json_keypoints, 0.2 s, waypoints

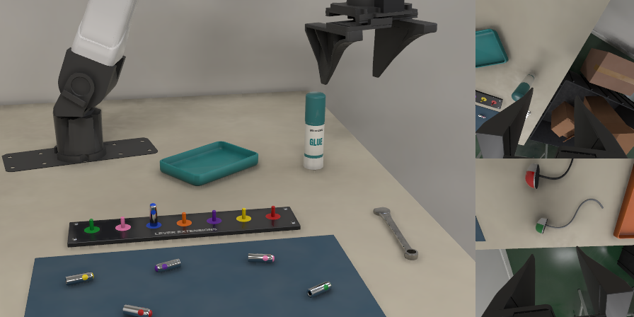R 396 -296 920, 0 3 -100, 1 100 3, 75. L 187 634 912, 6 2 -100, -5 100 1, 75. Camera 1013 164 1146, -88 33 -35, 36 93 0
{"right": {"points": [395.8, -299.4, 1039.9, 395.5, -343.1, 918.5, 396.5, -248.1, 921.5]}, "left": {"points": [180.4, 631.6, 1032.2, 185.1, 681.0, 913.1, 189.7, 586.1, 911.8]}}

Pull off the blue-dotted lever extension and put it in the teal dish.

{"left": {"points": [183.6, 623.7, 1038.2, 187.8, 672.3, 918.7, 192.7, 577.4, 918.1]}}
